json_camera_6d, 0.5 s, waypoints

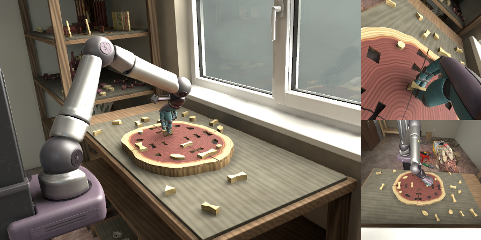R -55 40 1507, 3 94 34, -46 -29 84, 4, tips 15 36 124, 23 54 125, 7 54 125, -10 42 56, -22 41 51. Base. Camera 582, -6 -95 -31
{"arm": {"position": [-0.055, 0.040, 1.507], "rotation": [-0.889, 0.184, -0.418, -0.456, -0.290, 0.841], "gripper": 0.004, "thumb": [0.015, 0.036, 0.124], "index": [0.023, 0.054, 0.125], "middle": [0.007, 0.054, 0.125], "ring": [-0.010, 0.042, 0.056], "little": [-0.022, 0.041, 0.051]}, "base": [0.000, 0.000, 0.000]}

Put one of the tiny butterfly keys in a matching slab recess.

{"arm": {"position": [-0.054, 0.046, 1.511], "rotation": [-0.903, 0.176, -0.391, -0.428, -0.319, 0.846], "gripper": 0.000, "thumb": [0.018, 0.055, 0.116], "index": [0.021, 0.043, 0.121], "middle": [0.006, 0.045, 0.120], "ring": [-0.011, 0.042, 0.056], "little": [-0.022, 0.041, 0.051]}, "base": [0.000, 0.000, 0.000]}
